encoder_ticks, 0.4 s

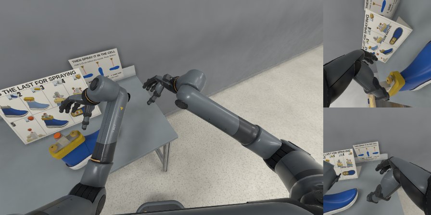R joints 28 39 -39 119 41 -54 70, 552 23 290, -9 70 -71, 99 12 0, 76, tips 17 0 123, 28 93 125, 6 93 125, -17 93 121. L joints 15 0 -10 101 -57 -113 18, 468 319 255, -45 50 -74, -73 -68 -1, 96, tips 16 13 121, 29 -106 123, 6 -107 125, -18 -107 121. Torso joints 850. Base. Head -4 51. Camera 126 -6 719, 63 -4 -78, -7 -100 0
2368,2489,1603,3403,2518,1437,2844,76,17,0,123,28,93,125,6,93,125,-17,93,121,2222,2044,1931,3201,1403,767,2253,96,16,13,121,29,-106,123,6,-107,125,-18,-107,121,850,0,0,2048,2002,2629

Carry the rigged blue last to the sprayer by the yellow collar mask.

2368,2489,1603,3402,2518,1438,2843,76,17,-1,123,28,93,125,6,93,125,-16,93,121,2216,2030,1943,3189,1370,762,2231,96,17,13,122,29,-105,123,6,-107,125,-18,-107,121,850,0,0,2048,2003,2628
